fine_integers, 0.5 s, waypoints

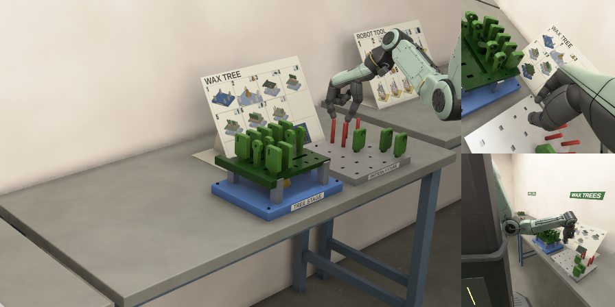R 181 -532 158, 5 -4 -100, 79 -62 6, 11, tips 20 35 149, 21 78 150, 8 52 89, -13 48 80. Base. Camera 1071 1332 863, -26 -89 -38, -96 28 2
18145,-53200,15760,27748,13515,484,1134,1959,3472,14905,2101,7785,15007,781,5248,8933,-1327,4800,7971,0,0,0

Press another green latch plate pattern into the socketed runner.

9640,-59662,12010,29980,7316,189,1100,1976,3482,14907,2091,7779,15002,817,5248,8950,-1325,4804,7905,-21,4,0
